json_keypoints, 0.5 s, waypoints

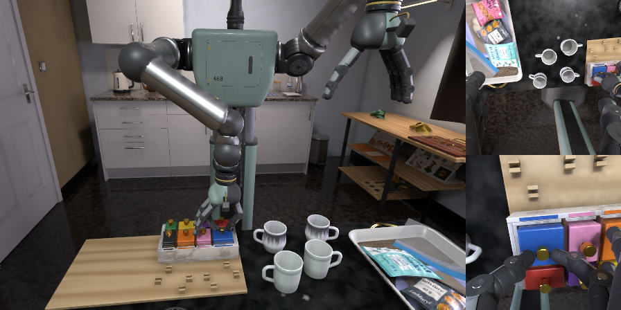R 479 -7 846, 2 -5 -100, 17 -98 5, 17, tips 0 -19 144, 23 78 145, 0 16 146, -23 77 145. L 567 293 1255, 0 0 -100, 0 -100 0, 126, tips 0 76 145, 23 -74 147, 0 -74 147, -23 -74 147. Base. Camera 1136 40 1322, -93 -3 -35, -4 100 2
{"right": {"points": [476.5, -1.8, 966.1, 476.2, 10.9, 845.4, 482.4, -25.5, 847.2], "thumb": [0.0, -19.0, 144.4], "index": [23.0, 78.0, 144.8], "middle": [0.0, 15.6, 145.7], "ring": [-23.0, 77.4, 145.1]}, "left": {"points": [567.5, 292.7, 1374.8, 567.3, 219.5, 1254.9, 567.3, 365.6, 1254.7], "thumb": [0.0, 75.7, 144.9], "index": [23.0, -74.1, 146.5], "middle": [0.0, -74.1, 146.5], "ring": [-23.0, -74.0, 146.5]}, "base": [0.0, 0.0, 0.000]}

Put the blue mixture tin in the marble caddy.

{"right": {"points": [482.4, -5.5, 1042.0, 479.0, 19.2, 921.8, 487.7, -31.8, 922.2], "thumb": [0.0, -27.1, 145.4], "index": [23.0, 97.3, 133.6], "middle": [0.0, 25.4, 146.7], "ring": [-23.0, 98.2, 132.7]}, "left": {"points": [567.6, 292.2, 1374.9, 567.3, 219.3, 1254.8, 567.3, 365.4, 1254.9]}, "base": [-0.1, -0.1, 0.000]}
